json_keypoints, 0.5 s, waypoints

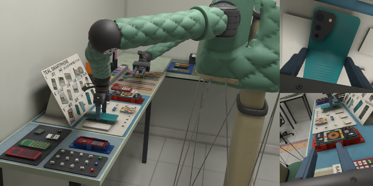R 544 -302 118, 0 94 -33, 100 1 0, 40. L 601 228 47, -1 1 -100, 1 -100 -1, 77. Base. Camera 93 1714 723, 20 -92 -33, -97 -23 7
{"right": {"points": [545.0, -415.5, 158.4, 514.5, -302.5, 118.3, 574.5, -302.2, 118.5]}, "left": {"points": [602.6, 227.2, 167.1, 601.6, 179.8, 46.6, 600.7, 276.8, 47.5]}, "base": [0.0, 0.0, 0.000]}

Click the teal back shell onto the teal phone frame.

{"right": {"points": [545.1, -416.0, 158.5, 514.6, -303.0, 118.4, 574.6, -302.7, 118.6]}, "left": {"points": [586.8, 25.5, 173.0, 585.5, -18.0, 53.0, 584.8, 69.1, 53.0]}}
